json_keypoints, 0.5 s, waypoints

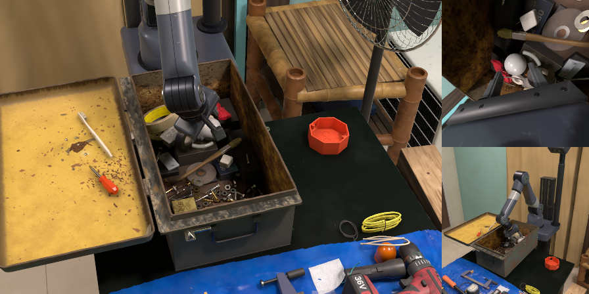R 381 30 104, -47 31 -83, 52 -66 -54, 57. Camera 1431 -206 1063, -70 18 -69, 25 97 0
{"arm": {"points": [437.8, -7.6, 203.6, 361.3, 55.0, 125.3, 401.5, 4.1, 83.4]}}

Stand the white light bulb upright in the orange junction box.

{"arm": {"points": [421.1, 2.6, 175.9, 345.3, 66.2, 97.6, 384.9, 14.8, 55.7]}}
